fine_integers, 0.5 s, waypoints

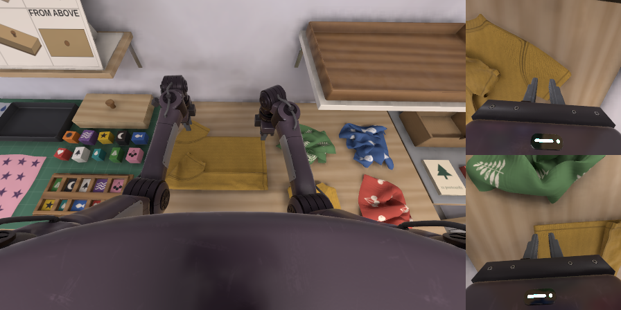R 548 -126 853, 0 0 -100, -100 0 0, 21. L 593 192 860, 0 0 -100, 100 -1 0, 23. Base. Head 0 62. Camera 121 1 1483, 47 0 -89, 0 -100 0
54845,-12556,85346,22197,-22227,10,2097,59302,19157,85998,22295,22125,44,2317,0,0,0,24,10822

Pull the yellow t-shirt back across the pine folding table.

55497,-12994,83740,22191,-22224,-5,2097,62349,19092,83886,22295,22130,46,2317,-7,0,0,30,10822
